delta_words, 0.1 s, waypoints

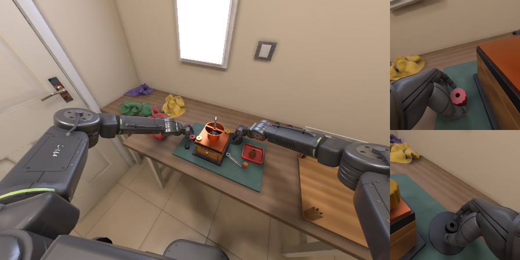R 230 548 496, -34 94 6, 18 0 98, 21, tips 12 16 105, 13 62 105, 5 37 62, -8 34 55, -18 33 50. L -17 545 495, 43 90 -7, -17 0 -99, 29, tips 13 -10 104, 13 -68 105, 6 -36 62, -8 -33 56, -18 -33 50. Base. Camera 578, 0 70 71, 100 0 0

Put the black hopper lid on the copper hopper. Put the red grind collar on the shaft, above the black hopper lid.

R away 1 close 21t501509500i500490500m500500500r500500500l500500500 L right 1 near 1 tipaway 0 close 8t500494500i500506500m500500500r500500499l500500500 B500500500
